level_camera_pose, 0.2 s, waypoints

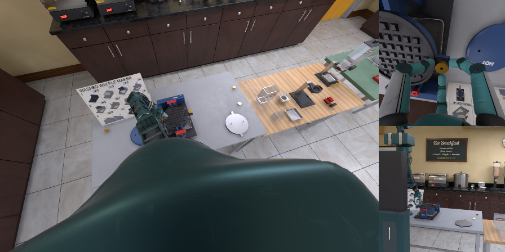R -201 770 421, 8 100 5, -99 8 12, 36, tips 0 -26 152, 22 13 153, -23 13 152. Base. Camera 905, 0 90 43, 100 0 0
R450693355508600505401508512036t500500500i500500500m500500500 B500500500

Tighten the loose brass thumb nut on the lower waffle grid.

R450693355513599505427513432034t500501500i499500500 B500500501
